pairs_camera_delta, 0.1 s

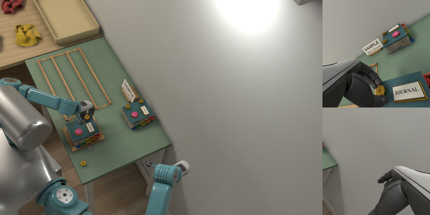R 62 275 1443, -12 55 82, 76 -48 44, 72, tips 15 -12 123, 16 106 124, 6 44 74. L -373 45 1833, -11 56 82, -55 65 -52, 25, tips 15 -27 124, 24 -67 125, 7 -67 125. Base. Camera 1665, 12 -56 -82

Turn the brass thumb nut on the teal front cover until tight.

R: position x=+0 y=+0 z=+0 grip=-1 thumb thumb_x=+0 thumb_y=+0 thumb_z=+0 index index_x=+0 index_y=+0 index_z=+0 middle middle_x=+0 middle_y=+0 middle_z=+0 | L: position x=+0 y=+1 z=+3 rotation rx=+2.2 ry=-8.6 rz=-11.5 grip=-4 thumb thumb_x=+0 thumb_y=+0 thumb_z=+0 index index_x=+0 index_y=+4 index_z=+0 middle middle_x=+0 middle_y=+4 middle_z=+0 | base forward=+0 left=+0 turn_left=+0.0
